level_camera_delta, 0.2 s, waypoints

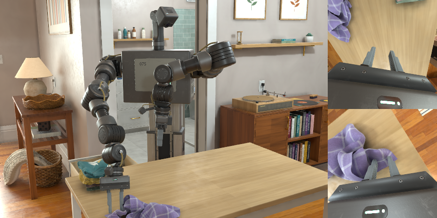R -188 626 1171, 6 87 -50, -99 0 -13, 30. L -25 433 1391, -9 100 -1, -4 0 100, 39. Base. Camera 1445, 0 21 98, 100 1 0

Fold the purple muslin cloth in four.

R499503500500499500500 L500500500500499500500 B500500501
